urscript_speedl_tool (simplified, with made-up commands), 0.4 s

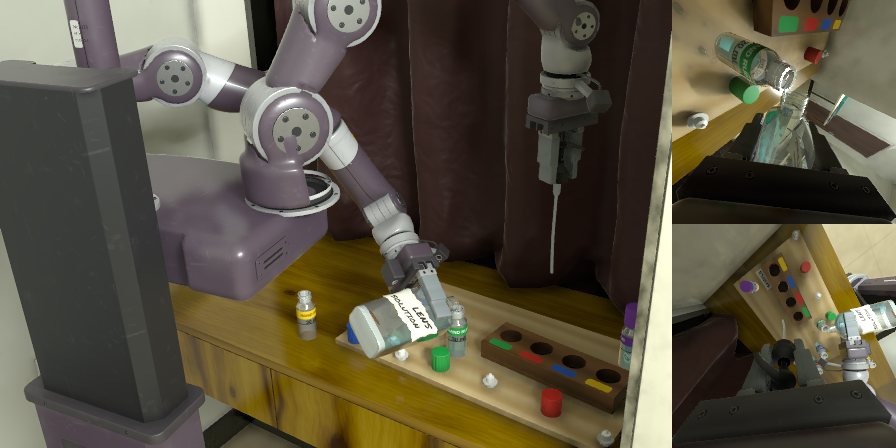R 312 430 1070, -1 100 -1, -89 -1 -45, 30. L 114 660 1030, 28 56 -78, 39 -81 -44, 56. Base. Camera 770, -3 42 91, 100 6 0

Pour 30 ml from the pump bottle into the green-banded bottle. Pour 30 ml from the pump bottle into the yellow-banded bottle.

right: speedl(in_tool([0.000, 0.000, 0.000, 0.00, 0.00, 0.00]), a=5)
right: rq_move(190)
left: speedl(in_tool([-0.002, -0.010, 0.000, 0.00, 0.01, 0.17]), a=5)
left: rq_move(129)
set_base([0.000, 0.000, 0.000])
